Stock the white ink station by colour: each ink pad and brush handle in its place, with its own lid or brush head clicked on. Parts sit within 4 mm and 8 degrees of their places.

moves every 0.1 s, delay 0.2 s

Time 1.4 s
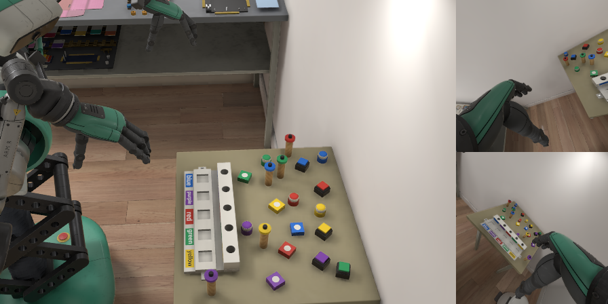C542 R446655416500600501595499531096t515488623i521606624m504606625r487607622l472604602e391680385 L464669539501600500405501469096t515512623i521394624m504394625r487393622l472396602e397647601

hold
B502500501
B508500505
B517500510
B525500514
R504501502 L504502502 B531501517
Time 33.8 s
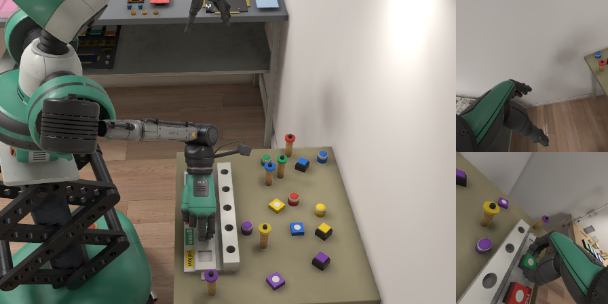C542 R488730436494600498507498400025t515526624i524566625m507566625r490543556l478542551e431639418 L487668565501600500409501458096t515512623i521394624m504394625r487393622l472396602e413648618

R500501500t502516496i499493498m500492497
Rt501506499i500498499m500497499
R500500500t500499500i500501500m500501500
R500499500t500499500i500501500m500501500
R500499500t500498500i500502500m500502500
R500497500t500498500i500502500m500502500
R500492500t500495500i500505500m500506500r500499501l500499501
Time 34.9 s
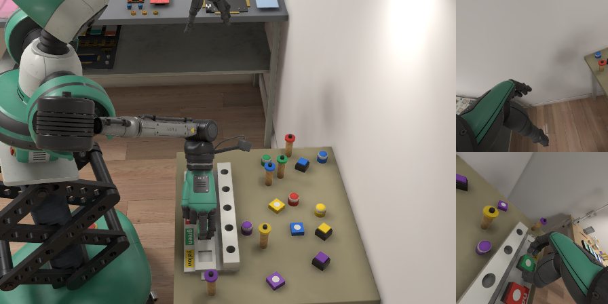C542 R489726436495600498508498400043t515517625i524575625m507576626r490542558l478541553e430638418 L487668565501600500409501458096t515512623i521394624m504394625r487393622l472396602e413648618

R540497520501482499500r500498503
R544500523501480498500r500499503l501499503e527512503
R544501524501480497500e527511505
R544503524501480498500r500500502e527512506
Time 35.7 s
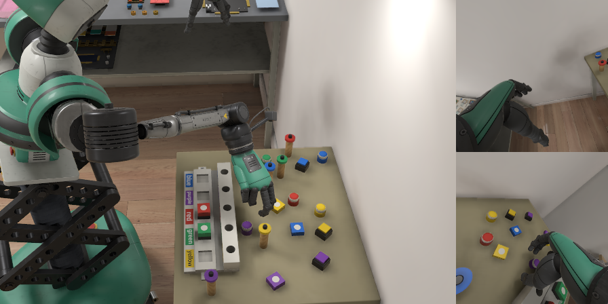C542 R521725454499600498555499416050t515514625i524579625m507579626r490540565l479539559e448646421 L487668565501600500409501458096t515512623i521394624m504394625r487393622l472396602e413648618

R519512510501491498500
R509510505
R502507502501498499500
hold
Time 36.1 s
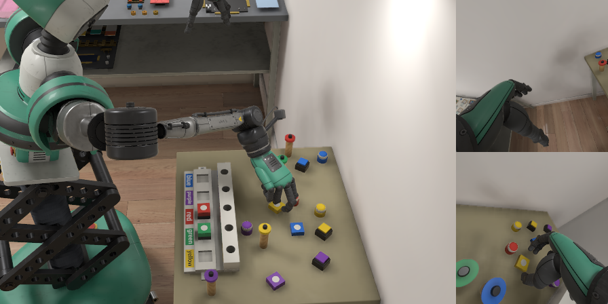C542 R532730460501600499568499427049t515515625i524579625m507579626r490540566l479539560e456649425 L487669565501600500409501458096t515512623i521394624m504394625r487393622l472396602e413648618

R500501500
hold
hold
R500506500t500503500i500497500m499497500
R500511501500501500500t500505500i500495500m499494500
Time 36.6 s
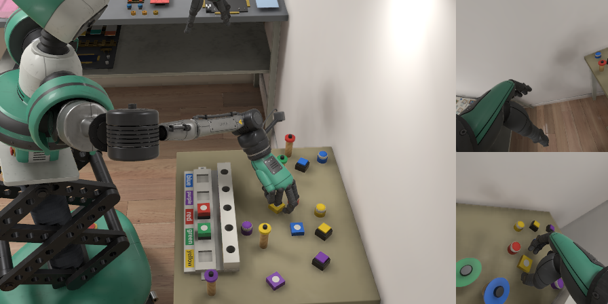C542 R533732460501600500569499428049t515515625i524579625m507579626r490540566l479539560e456650425 L487669565501600500409501458096t515512623i521394624m504394625r487393622l472396602e413648618

R500511501t500505500
R500507500t500505500i500495500m500494500
R500504500t500505500i500495500m500494500
Rt500505500i500495500m500494500
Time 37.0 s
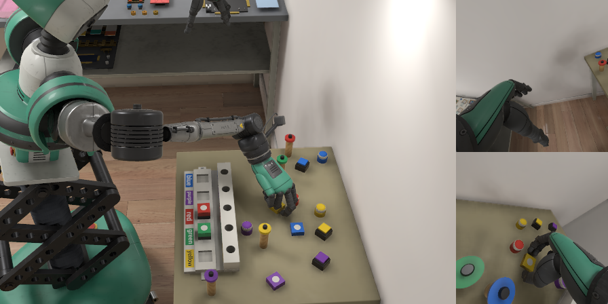C542 R533735461501600500568499427040t515519625i524574625m506574626r490540566l479539560e458651426 L487669565501600500409501458096t515512623i521394624m504394625r487393622l472396602e413648618

Rt500505500i500495500m500494500
Rt500506500i500495500m500494500
Rt500506500i500495500m500494500
R500500499t500502499i500495500m500499499
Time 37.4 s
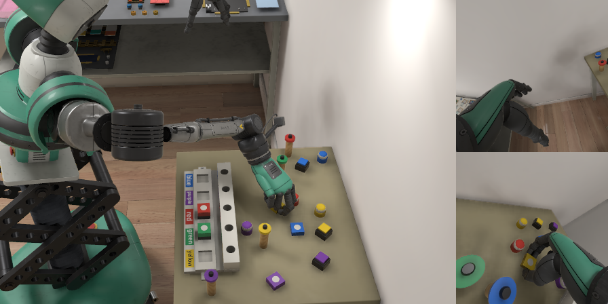C542 R533736461501600500568499427029t515523625i524568625m506567626r490540566l479539560e458651426 L487669565501600500409501458096t515512623i521394624m504394625r487393622l472396602e413648618

R500497499t501507498i499499499m500497498
R502492498t501513497i499497499m500495498r500500498l500501498
R509486492t502518496i499495498m500492497r500500497l501500497
R517482485500499500500i499493498l501500497
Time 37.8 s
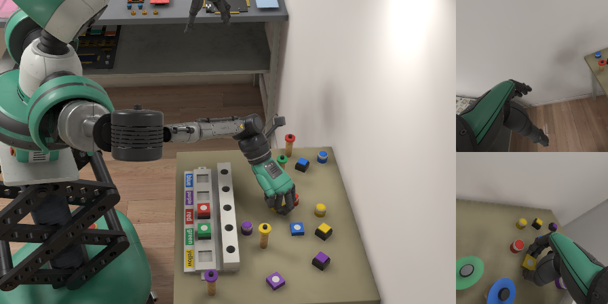C542 R533735460501600500568499427027t515523625i524566625m506565625r490540566l479539560e458651426 L487669565501600500409501458096t515512623i521394624m504394625r487393622l472396602e413648618

R528483476i499492498m500491497r500500497l501501497
R536486470500499499500r500500497l501500497
R540491467t501516496i499493498l500500498
R539494468499499499500r500500497l500500498
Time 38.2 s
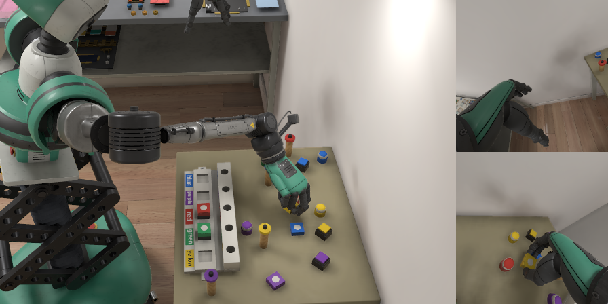C542 R542728453501600500569499428025t515525625i524566625m506565626r491540562l479540556e457651425 L487668565501600500409501458096t515512623i521394624m504394625r487393622l472396602e413648618

R531498474
R522501482500499499500r499501497l500501498
R512503490
R504505496
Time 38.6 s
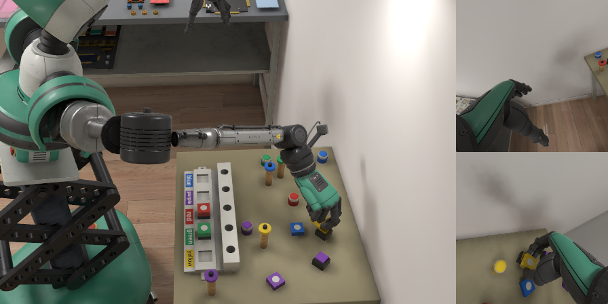C542 R557727441501600500570499428025t515525625i524566625m507565626r491540559l479540553e462654428 L487669565501600500409501458096t515512623i521394624m504394625r487393622l472396602e413648618

R501503500r500501499l500501499
hold
hold
Rr500501499l500501499
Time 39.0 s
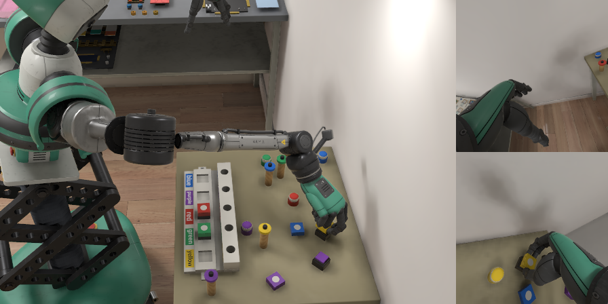C542 R559728439502600500570499429025t515525625i524566625m507565626r490541557l478541552e463655429 L487669565501600500409501458096t515512623i521394624m504394625r487393622l472396602e413648618

Rt501520495i499491498m499490496
R500501500499498501500t503531489i498486495m499484493r500501500l501500500
R500503500499496501500t504538484i497482494m499481491l500500501
R500506501e502498503
R500510500t504538484i497482494m499480491e503500503
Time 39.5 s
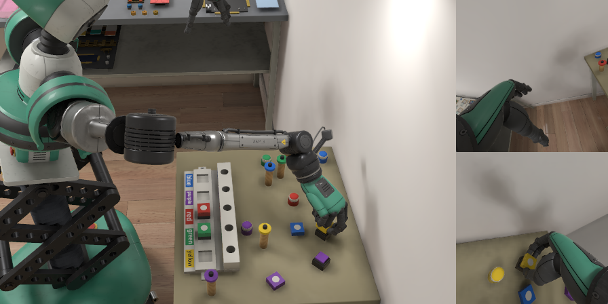C542 R559728439501600499572498430024t515526624i524565625m506565626r490542556l478542551e463655429 L487669565501600500409501458096t515512623i521394624m504394625r487393622l472396602e413648618

R500512500i498481493r499501499l500500499
R499513498
R498517497
R498521497
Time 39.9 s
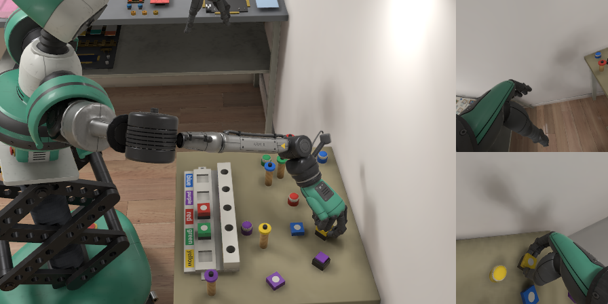C542 R560731439502600499573498431024t515526624i524565625m507565626r490543556l478542551e464655430 L487668565501600500409501458096t515512623i521394624m504394625r487393622l472396602e413648618

R497522497
hold
hold
R498520497
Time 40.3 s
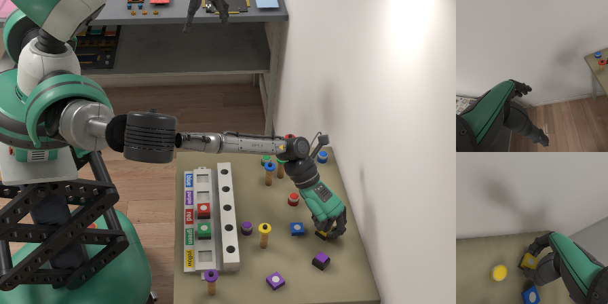C542 R559732439504600499573497431024t515526624i525565625m507565625r489543556l478542551e464656429 L486668566501600500409501458096t515512623i521394624m504394625r487393622l472396602e413648618

R498518497t504536486i497484495m498482493
R499509498t504532488i497486495m498484493
R500500499t503529490i497487496m498485494
R499494498t503527491i498488497m499486495
R495489495500501501500t503523493i498490497m500488495
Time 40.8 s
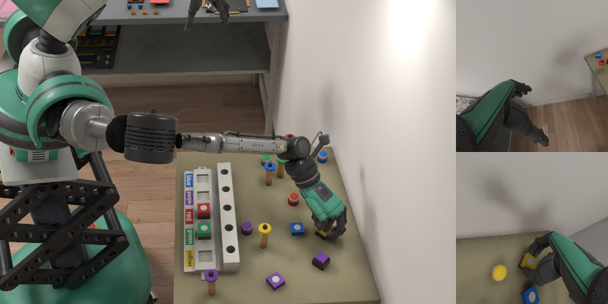C542 R559732439502600499573498431024t515526624i524565625m506565625r489543556l478542551e464656429 L487669565501600500409501457096t515512623i521394624m504394625r487393622l472396602e413648618

R486483485500504500500t502521494m500489496
R477482475499508500500
R469485469499511500500e473501476
R464488467500513500500e468501475
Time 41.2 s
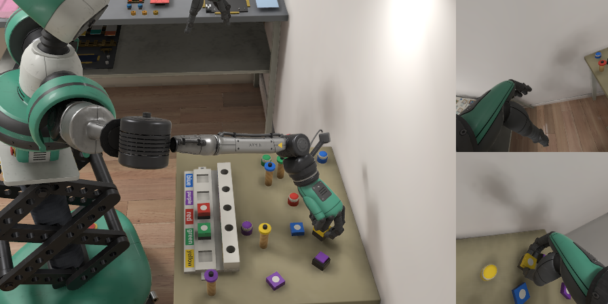C542 R556727435501600499570498428025t515525624i523565625m507565626r489543556l478542551e461655426 L487668565501600500409501458096t515512623i521394624m504394625r487393622l472396602e413648618

R459490470500514500500e466497479
R455491473500514500500e466487486
R450493477500515501500e466477494
R448494482500516501500
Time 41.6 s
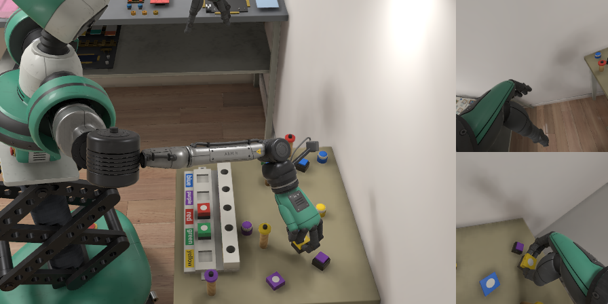C542 R540722422502600499555498417025t515525624i523565625m507565626r489543556l478542551e448655416 L487669565501600500409501458096t515512623i521394624m504394625r487393622l472396602e413648618

R446496488499516501500
R445497494499516501500
R445497501500516501500t501522494i499491498
R446498506500515501500
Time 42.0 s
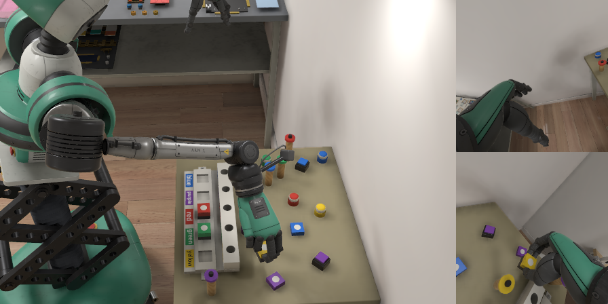C542 R519720415502600498536498407025t515525624i523565625m507565626r489543556l478542551e433645414 L487669565501600500409501458096t515512623i521394624m504394625r487393622l472396602e413648618

R448502511500514501500e473494500
R453507513500512501500e476505493
R466512512500509501500e486511491
R479515508500506501500e496509494
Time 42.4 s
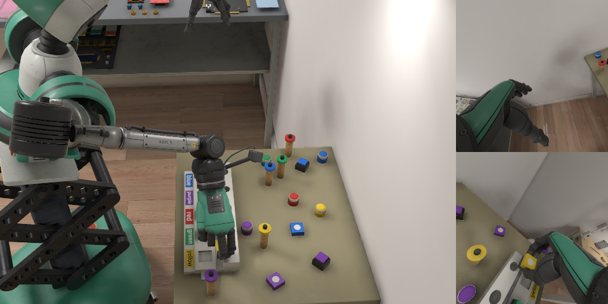C542 R496721418502600498516498401025t514525624i524565625m507565626r489543556l478542551e420639415 L487668565501600500409501458096t515512623i521394624m504394625r487393622l472396602e413648618

R490513504
R497509502
hold
hold
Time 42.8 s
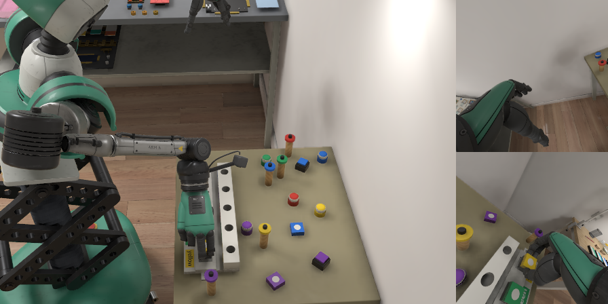C542 R489726420501600498509498400025t514525624i524565625m507565626r489543556l478542551e416642413 L487669565501600500409501458096t515512623i521394624m504394625r487393622l472396602e413648618

hold
hold
R500502498500501500500
R500504497500502499500
R500507498
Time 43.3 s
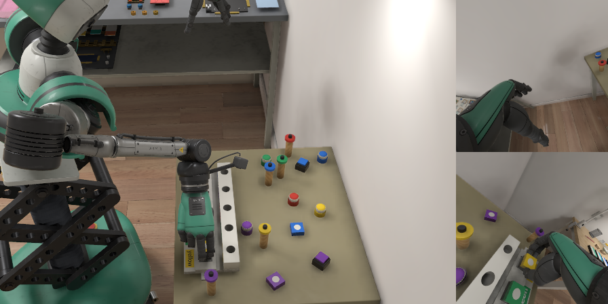C542 R489727420501600498509498400025t514525624i524565625m507565626r489543556l478542551e417642412 L487669565501600500409501458096t515512623i521394624m504394625r487393622l472396602e413648618

R500508500
hold
R500506500
hold
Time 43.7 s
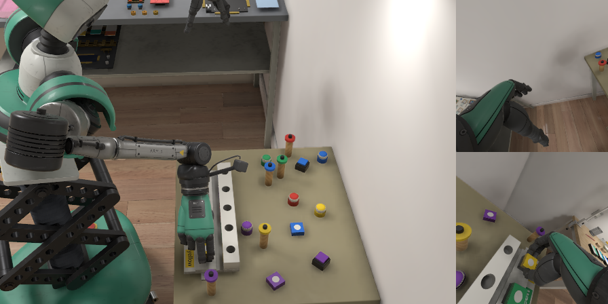C542 R489729420502600498507498400025t514525625i523565625m507564625r489543556l478542551e418643412 L487668565501600500409501458096t515512623i521394624m504394625r487393622l472396602e413648618

hold
R500500500
R500496500
R500495500
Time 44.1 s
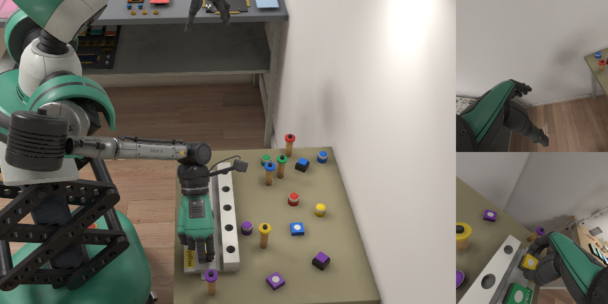C542 R489729420502600497507497400025t514524625i523564625m507564625r489543556l478542551e418643412 L487669565501600500409501458096t515512623i521394624m504394625r487393622l472396602e413648618

R500495500
hold
hold
hold
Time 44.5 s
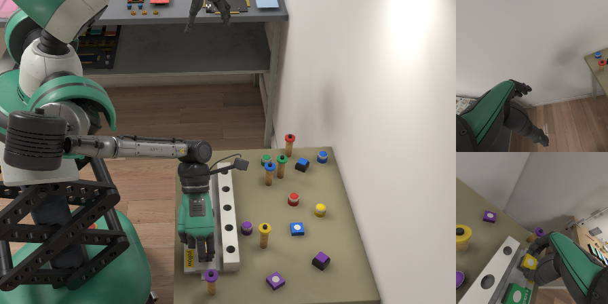C542 R489727420502600498507498400025t514525625i524565625m507565626r489543556l478542551e417642412 L487669565501600500409501458096t515512623i521394624m504394625r487393622l472396602e413648618

R500499500
hold
R499498500500501500500
R499499500
hold
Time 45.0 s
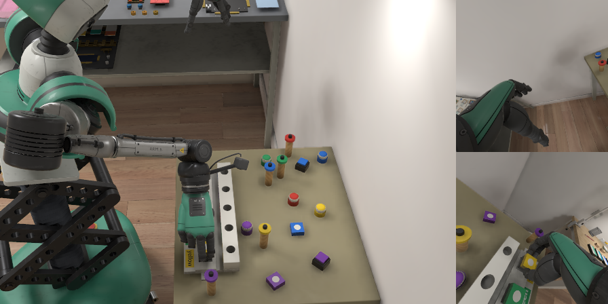C542 R489727420502600498507498400025t514525625i524565625m507565626r489543556l478542551e417642412 L487669565501600500409501458096t515512623i521394624m504394625r487393622l472396602e413648618

hold
R500502500501500500500
R500505501
R500507501
R500508500
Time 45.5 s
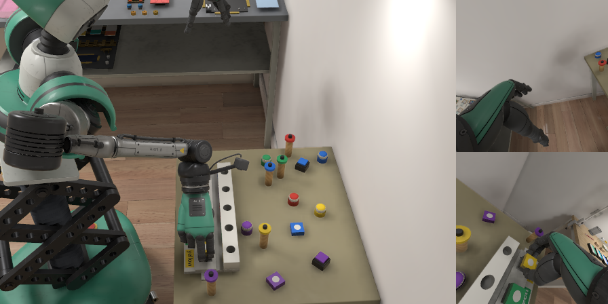C542 R489727420502600499506499400025t514525625i524565625m507565626r489543556l478542551e417642412 L487669565501600500409501458096t515512623i521394624m504394625r487393622l472396602e413648618

R500506500
hold
R499501500
R500501500500500500500
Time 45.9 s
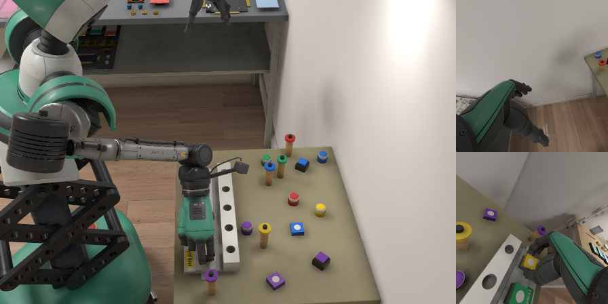C542 R489730420502600499506499400025t514525625i524565625m507565626r489543556l478542551e419643412 L487669565501600500409501458096t515512623i521394624m504394625r487393622l472396602e413648618

Rt502517496i500494498m499492497
Rt501506499i500498499m500497499
R499500500t500499500i500501500m500501500
R500499500t500499500i499501500m500501500
R500499500t500498500i500502500m500502500
R500498500t500498500i500502500m500502500
R499496500t500495500i500505500m500506500r500499501l500499501
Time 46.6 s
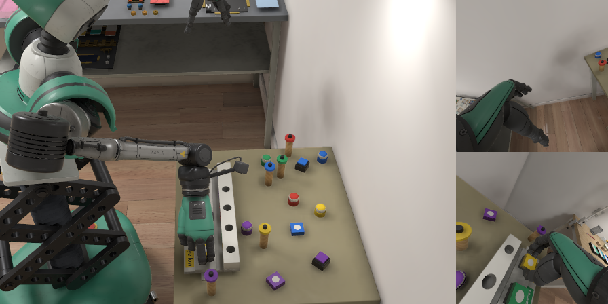C542 R489730420502600499506499400028t514523625i524566625m506566626r489543556l478542551e418643412 L487669565501600500409501458096t515512623i521394624m504394625r487393622l472396602e413648618

R500491500t501491499i500510500m500511499r500499502
R502487500500499500500i500510500m500510499r500498506l501499504
R512487499500496500500t501496500r500499504l502497505
R524490498500492500500r500499507l501498506
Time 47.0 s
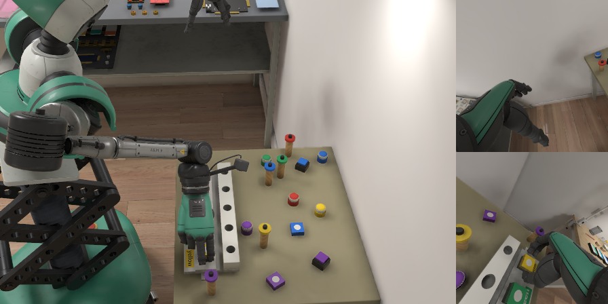C542 R489727420502600499506499400043t514516624i524574625m506575625r490542557l477541552e418643412 L487669565501600500409501458096t515512623i521394624m504394625r487393622l472396602e413648618

R537495495500487500500
R546499491500483500500r501499503l500501503
R549501485500481500500r500500502l501500502
R549504481500481499500
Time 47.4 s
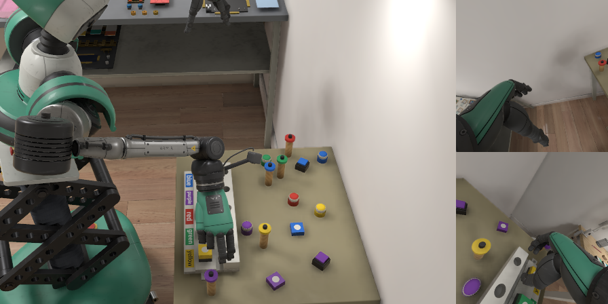C542 R501724419502600499520499402050t515514625i524579625m506579625r490541565l478539558e421644412 L487669565501600500409501458096t515512623i521394624m504394625r487393622l472396602e413648618

R545507476500482499500r500500501
R539510475500483499500
R528513478499487499500
R518514485499492499500
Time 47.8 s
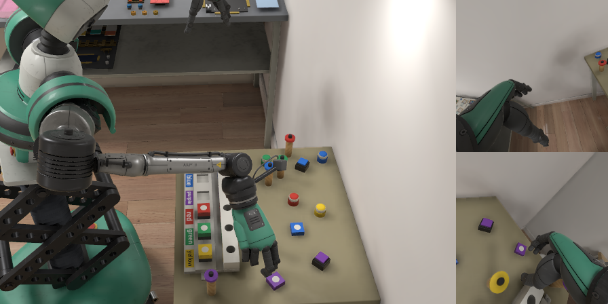C542 R521726411501600500546500411050t515514625i524579625m506579625r490540566l479539560e429651409 L487669565501600500409501458096t515512623i521394624m504394625r487393622l472396602e413648618

R508511492500496499500
R502508498
hold
R500501500
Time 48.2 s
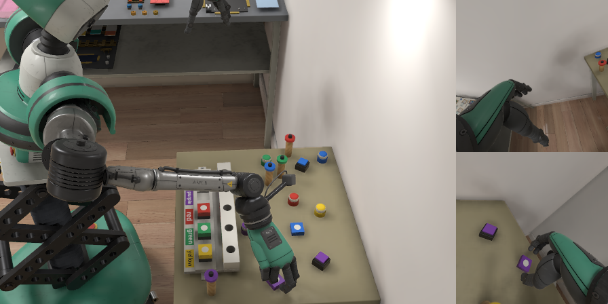C542 R528731405501600500555499416050t515514625i524579625m506579625r490540566l479539560e433656408 L487669565501600500409501458096t515512623i521394624m504394625r487393622l472396602e413648618

hold
hold
R500506500499500500500t500503500i500497500m500498500
R500511500t500505500i500495500m500496500
R500511501t500505500i500495500m500496500
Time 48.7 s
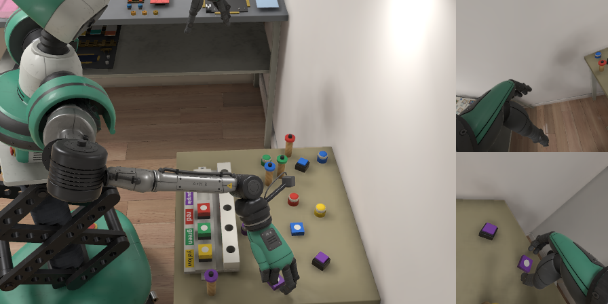C542 R528732405502600500555499416050t515514625i524579625m506579625r490540566l479539560e433656408 L487669565501600500409501458096t515512623i521394624m504394625r487393622l472396602e413648618

R500507500t500505500i500495500m500496500
R499504500t500505500i500495500m500496501
Rt500505500i500495500m500496500
Rt500505500i500495500m500495500
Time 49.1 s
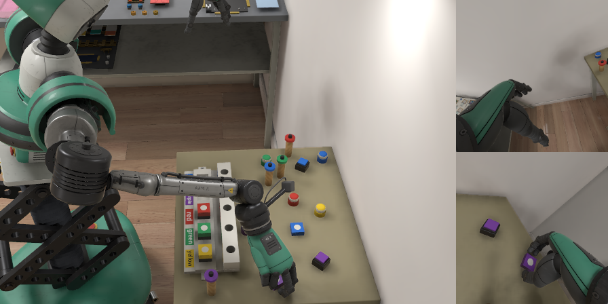C542 R528736405502600499555498416040t515519625i524573625m506575625r490540566l479539560e435658408 L487669565501600500409501458096t515512623i521394624m504394625r487393622l472396602e413648618

Rt500506500i500495500m500495500
Rt500506499i500495500m500495500
R500500500t500507499i500495500m500495500
R501497500t500501500i500500499m500498500
